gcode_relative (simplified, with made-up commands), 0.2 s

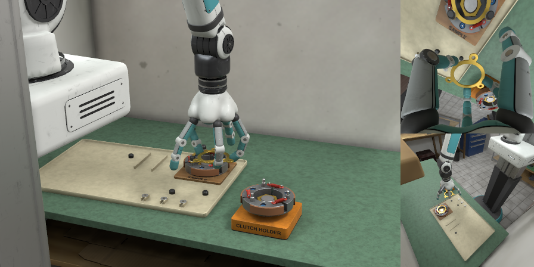R 576 2 95, 0 1 -100, -22 -98 -1, 65, tips 0 -40 143, 90 -29 145, 24 33 144, -24 33 143, -89 -29 145. Base. Camera -559 -677 667, 79 49 -37, 52 -85 -2

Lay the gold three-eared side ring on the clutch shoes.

G91 G1 X-13.1 Y-42.7 Z2.9 A0.2 B-0.1 C3.2 S50.9
